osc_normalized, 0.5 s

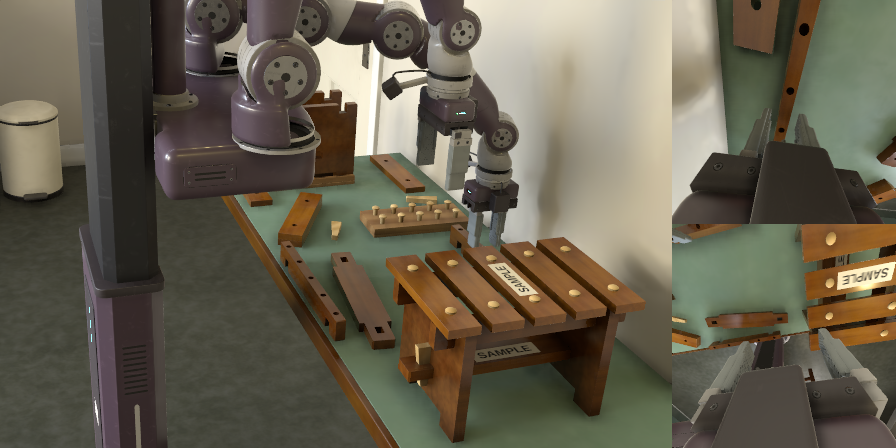R 321 -216 316, 0 1 -100, 0 -100 -1, 94. L 553 9 60, 0 1 -100, -100 -1 0, 36. Base. Camera -322 -1427 842, 33 85 -42, 94 -34 5

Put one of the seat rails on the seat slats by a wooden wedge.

[0.000, 0.000, 0.000, 0.000, 0.000, 0.000, -1.00, 0.000, -0.001, -0.143, 0.000, 0.000, 0.000, 0.23, 0.000, 0.000, 0.000]
